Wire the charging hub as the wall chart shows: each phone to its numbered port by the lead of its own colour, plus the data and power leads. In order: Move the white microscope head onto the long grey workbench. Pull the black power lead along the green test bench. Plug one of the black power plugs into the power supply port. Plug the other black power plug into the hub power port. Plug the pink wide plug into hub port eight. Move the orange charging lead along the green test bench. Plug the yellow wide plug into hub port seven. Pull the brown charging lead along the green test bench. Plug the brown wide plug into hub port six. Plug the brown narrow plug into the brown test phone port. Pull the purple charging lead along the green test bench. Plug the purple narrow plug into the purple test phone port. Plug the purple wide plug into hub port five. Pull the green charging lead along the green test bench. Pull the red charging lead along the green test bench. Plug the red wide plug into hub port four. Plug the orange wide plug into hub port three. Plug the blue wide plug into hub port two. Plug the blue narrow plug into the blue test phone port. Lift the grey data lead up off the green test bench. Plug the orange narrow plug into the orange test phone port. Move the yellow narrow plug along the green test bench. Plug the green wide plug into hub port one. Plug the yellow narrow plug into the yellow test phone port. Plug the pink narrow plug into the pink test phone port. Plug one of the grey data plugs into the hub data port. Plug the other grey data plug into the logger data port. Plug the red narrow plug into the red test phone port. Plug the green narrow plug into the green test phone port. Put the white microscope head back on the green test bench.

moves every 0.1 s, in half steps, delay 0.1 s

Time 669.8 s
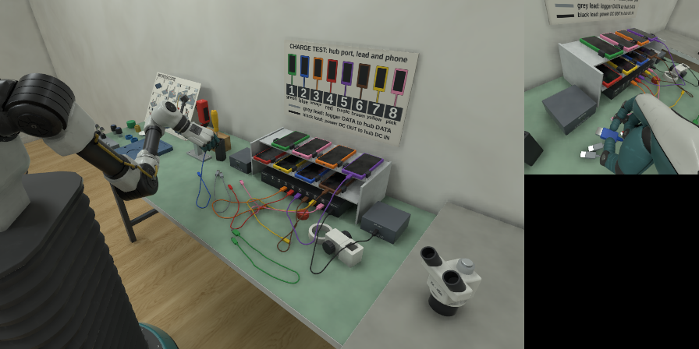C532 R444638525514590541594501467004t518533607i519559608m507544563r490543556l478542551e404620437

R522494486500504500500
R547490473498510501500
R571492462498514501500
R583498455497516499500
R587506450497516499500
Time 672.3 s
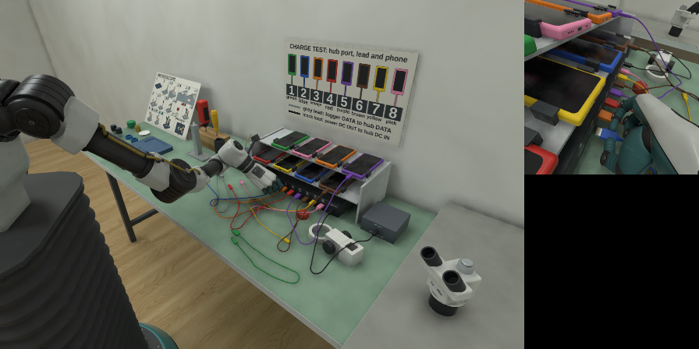C532 R505668494532590530573497432004t518533607i520559609m507545562r490543556l478542551e435612425

R504496507
R506496506
R503496505
R502496503t501510495i500489494
Rt502512494i501488493m500500501
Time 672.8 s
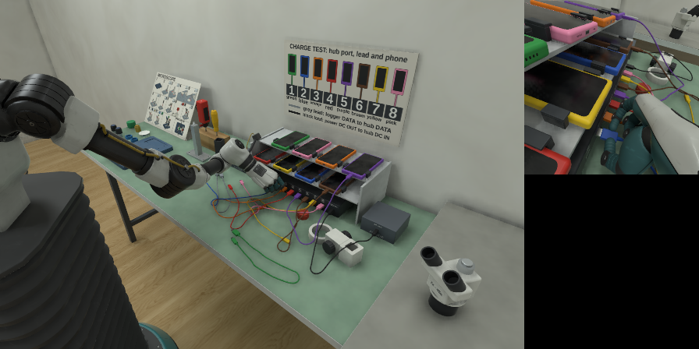C532 R506668496532590529573496432004t517533607i520559609m507545562r490543556l478542551e434611429

Rt503514492i502486491
Rt503516491i502484490
Rt503518490i502483489
Rt503520488i504481487
R500496500499500498500
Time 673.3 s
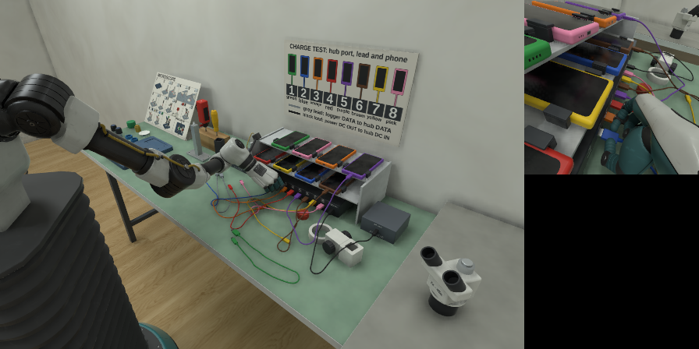C532 R506668496532590530573496432004t517533607i518559609m507545563r490543556l478542551e434610429

R502496503496506493500
R502494506492512491500
R503492508491514489500
R504492509492512488500
R504492509494506492500
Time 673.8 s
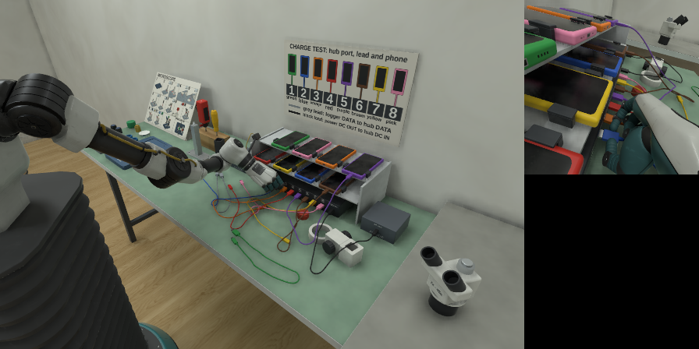C532 R507668496540589521567487427004t515533606i519559609m507545563r490543556l478542551e429609438

Rt506518490i504480486
R502494503
hold
Rt505514493i503484489
R500494500t501505498i501494497
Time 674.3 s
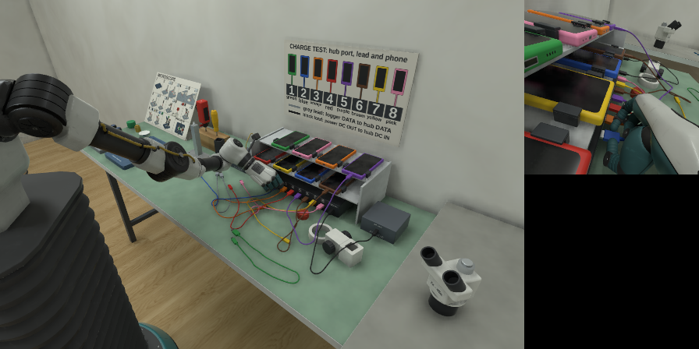C532 R507668497542589519565484426004t514534606i518560610m507545563r490543556l478542551e427606442

R497496499t499499500i499501500
Rt499496501i498504500
Rt500494501i499506500
Rt502495501i499506499m500499505r500498504l501498504
Rt503499500i500503499m500498507l500499503
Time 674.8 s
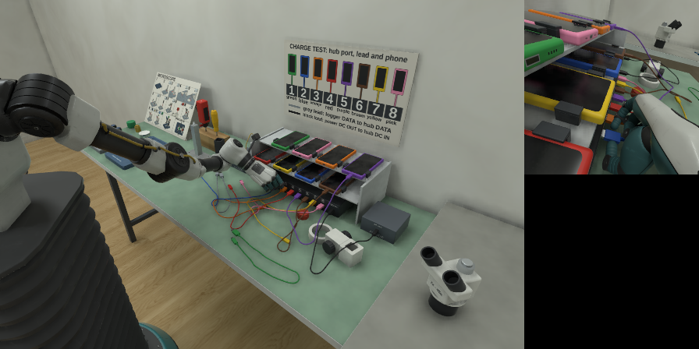C532 R507668497543588519566484426011t513529607i517564610m507545563r490543556l478542551e427607442

Rt503501499i500500498m500498508r500498507l501498505
Rm500500506r500500504l500500503
Rt501501500r500500504l500500503
Rl500500502
R497494495t501500500m500500501r500500502
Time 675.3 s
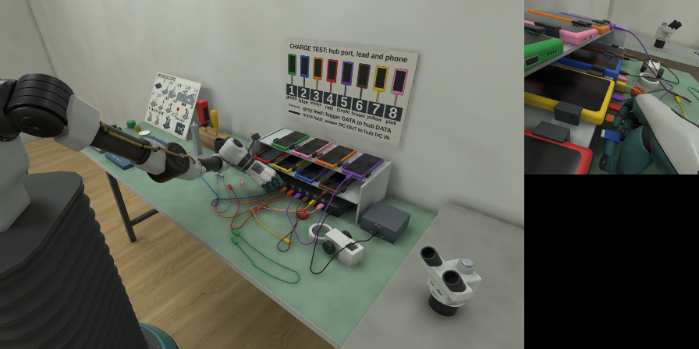C532 R507668497543588519566484426010t517529606i517565608m507544573r490541564l478540557e427607442

Rr500500502l501500501
Rl501500501
Rr500499501
Ri500499500l500499501
R498494497
R496496493t500502500i500498500
R490500485500498500500t500501500i500499500
